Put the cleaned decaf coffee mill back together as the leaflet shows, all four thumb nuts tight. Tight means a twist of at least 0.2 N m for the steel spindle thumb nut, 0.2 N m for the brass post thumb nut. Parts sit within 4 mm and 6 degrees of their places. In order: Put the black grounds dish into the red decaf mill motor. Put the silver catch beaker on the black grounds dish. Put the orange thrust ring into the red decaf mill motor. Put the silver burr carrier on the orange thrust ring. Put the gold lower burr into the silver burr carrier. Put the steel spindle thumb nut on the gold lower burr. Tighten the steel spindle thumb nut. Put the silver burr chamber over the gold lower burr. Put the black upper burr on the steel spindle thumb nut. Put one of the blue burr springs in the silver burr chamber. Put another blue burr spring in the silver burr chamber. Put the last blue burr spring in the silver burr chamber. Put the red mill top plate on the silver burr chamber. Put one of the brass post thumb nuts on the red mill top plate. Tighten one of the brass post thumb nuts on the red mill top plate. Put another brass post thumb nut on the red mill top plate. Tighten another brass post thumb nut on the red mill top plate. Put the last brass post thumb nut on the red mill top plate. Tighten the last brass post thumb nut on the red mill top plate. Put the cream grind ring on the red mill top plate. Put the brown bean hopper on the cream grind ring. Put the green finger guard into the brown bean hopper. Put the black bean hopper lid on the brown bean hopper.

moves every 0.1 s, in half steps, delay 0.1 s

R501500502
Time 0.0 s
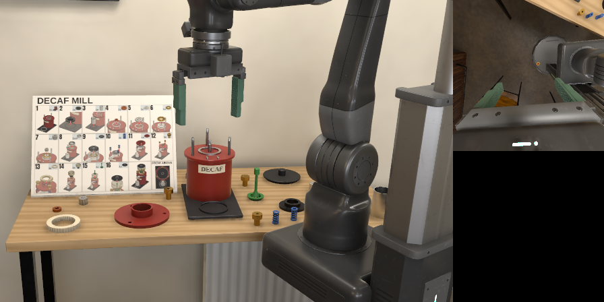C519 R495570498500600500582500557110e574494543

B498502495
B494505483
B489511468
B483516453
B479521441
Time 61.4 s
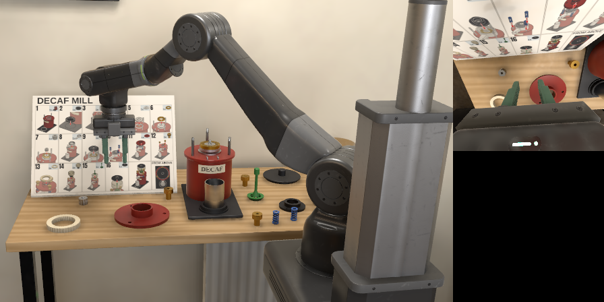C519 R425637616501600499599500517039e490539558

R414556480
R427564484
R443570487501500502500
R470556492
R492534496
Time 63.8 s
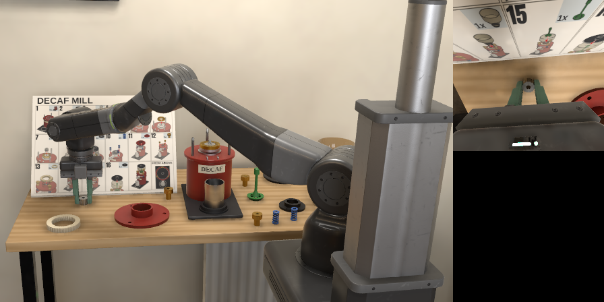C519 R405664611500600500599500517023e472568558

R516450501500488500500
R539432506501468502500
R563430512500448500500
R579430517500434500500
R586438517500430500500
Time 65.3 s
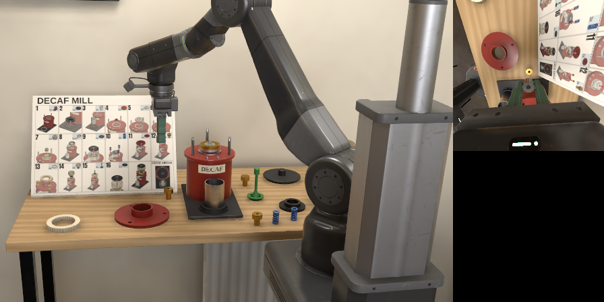C519 R461619624500600500474500597023e510520558

R586454517502426499500
R586470517502428499500
R586484517500428500500
R583496516500430500500
R568516513500442500500
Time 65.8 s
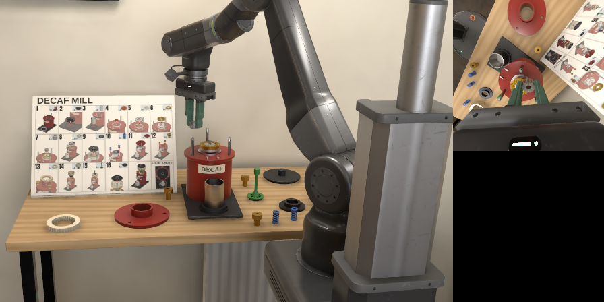C519 R482611629500600500423500564023e524512556

R550532508502458499500
R528536505502476499500
R513528501500490500500
R503514498
hold
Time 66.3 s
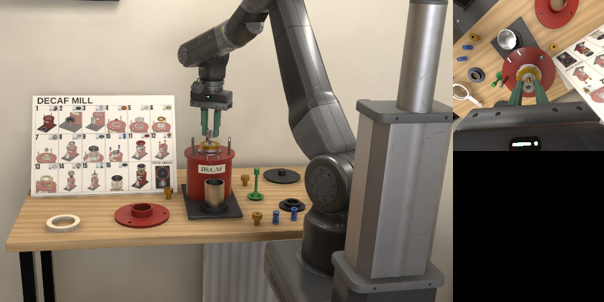C519 R493618631500600500406500535023e527512559

hold
hold
R502500499
R502504499
R502508499
R502508499
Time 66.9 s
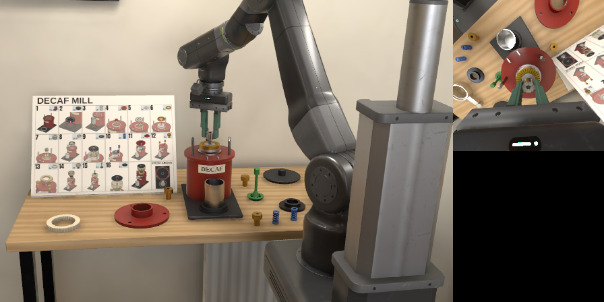C519 R493619631500600500406500535023e527512560

R502506499
R502506499
R503508498
R503508498
R502506499
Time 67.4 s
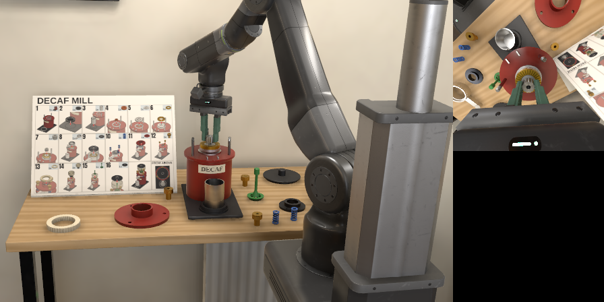C519 R493622631500600500406500535023e526513561

R502506499
R502508499
R502498499
hold
hold
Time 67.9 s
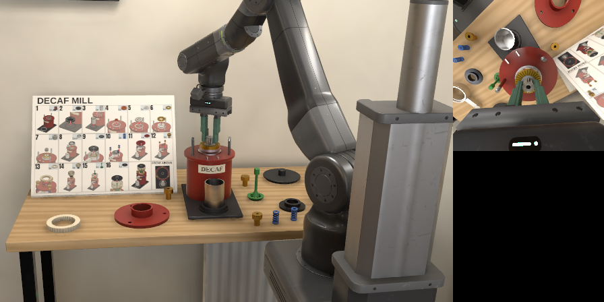C519 R493622631500600500406500535023e526514561

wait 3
R503498498500542500500
R503498498500586500500
R503498498500602500500
R503498498500602500500
R503498498500602500500
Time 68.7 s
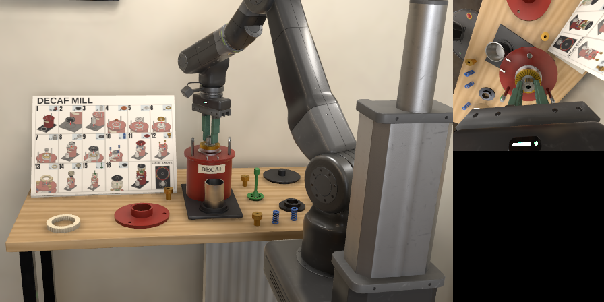C519 R493622631500600500428500569023e526513561

R503498498500602500500
R502498496500604500500
R502498496500604500500
R502498496500602500500
R500498497500602500500
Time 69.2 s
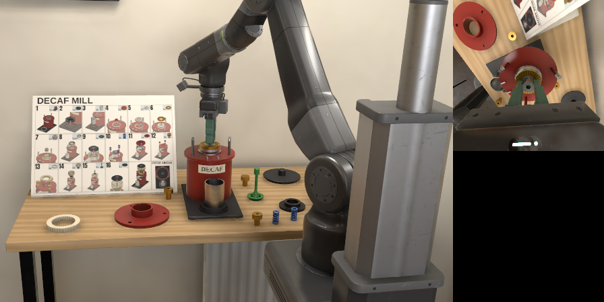C519 R493622631500600500525500597023e527513560

R500498497500604500500
R502498499500604500500
R502498499500604500500
R502498499500604500500
R502498499500602500500
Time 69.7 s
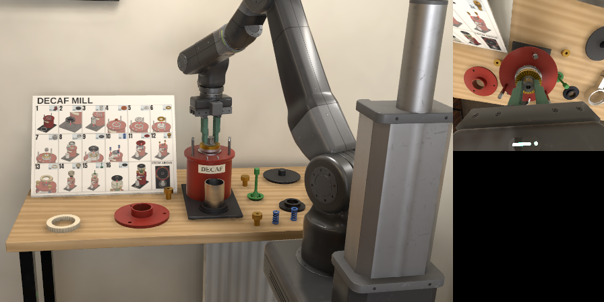C519 R493622631500600500590500543023e526513560

R502498499500602500500
R502498499500604500500
R502498499500604500500
R502498499500602500500
R502498499500602500500
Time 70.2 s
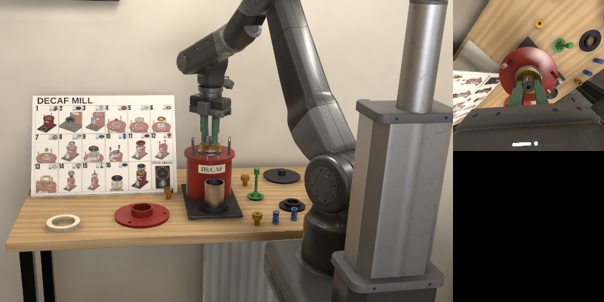C519 R492623631500600500587500450023e526513560

R502498499500604500500
R502498499500604500500
R504498499500604500500
R504498499500604500500
R504498499500602500500
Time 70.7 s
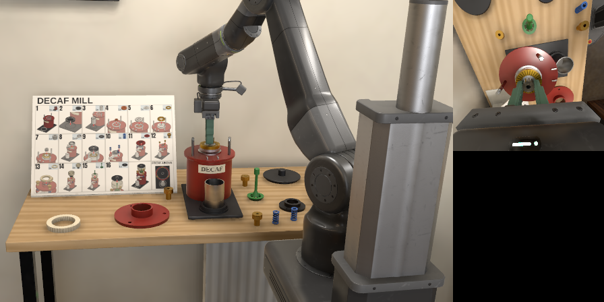C519 R492623631500600500508500400023e526514561

R503498498500596500510
R503498498500558500500
R503498498500510500500
R503498498500454500500
R503498498500410500500
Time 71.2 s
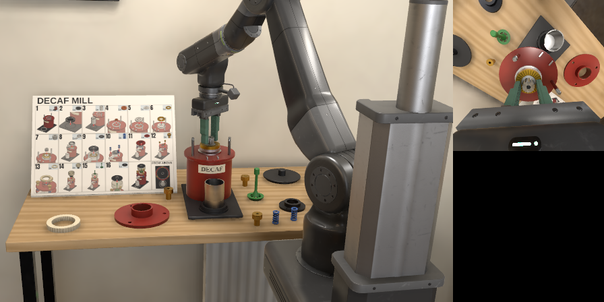C519 R492623631500600500440500420033e526514561

R502500496500392500500
R502500496500390500500
R503498498500390500500
R502498499501390502500
R502498499498390501500
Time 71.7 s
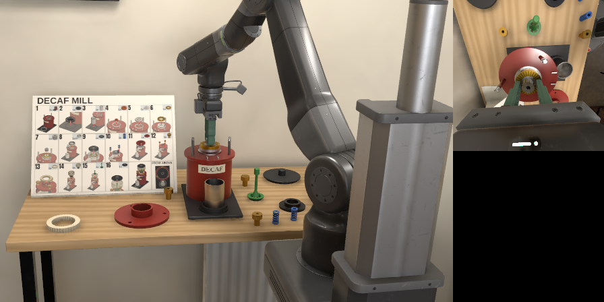C519 R493623631501600500520500402033e526513561

R503498498500390500500
R502498499500390500500
R502498499500390500500
R502498499500390500500
R503498498500390500500
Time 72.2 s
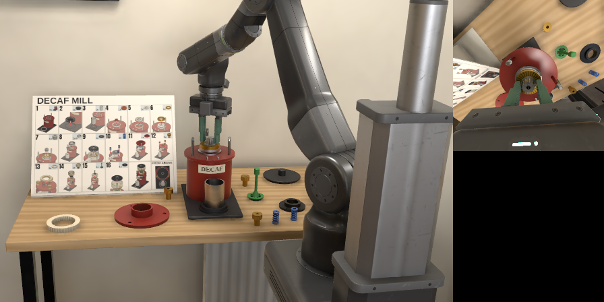C519 R493623631500600500594500467033e526513561

R503498498500390500500
R502498499500390500500
R502498499500390500500
R502498499500390500500
R502500499500390500500
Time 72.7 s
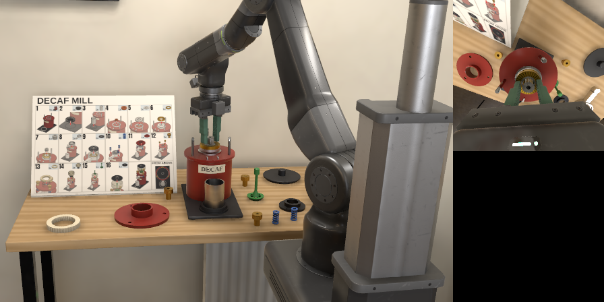C519 R493623631500600500570500572033e526513561

R502500499500390500500
R502498499500390500500
R503498498500390500500
R503498498500390500500
R502498499501390502500
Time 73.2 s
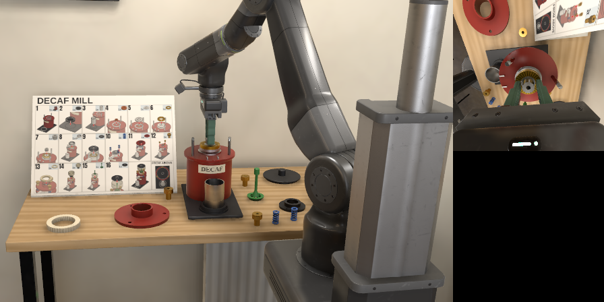C519 R493623631500600500474500597033e526513561

R502498499501390502500
R503498498500390500485
R500498497500390500500
R500498497500396500500
R502498499500432500500
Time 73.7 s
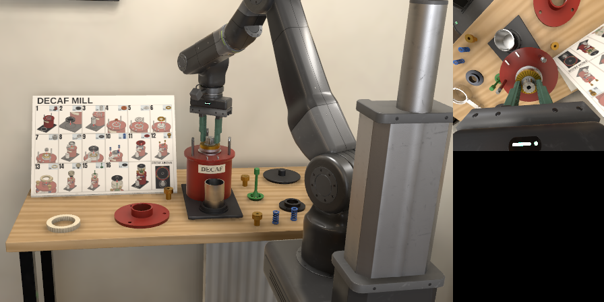C519 R493623631500600500407500537033e526513561

R503498498500470500500
hold
hold
R503498498500544500490
R503498498500586500500
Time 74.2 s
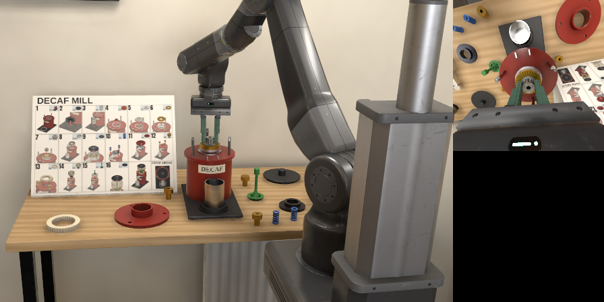C519 R493623631500600500400500496024e526513561

R503498498500602500500
R503498498500602500500
R503498498500604500500
R503498498500604500500
R503498498500604500500
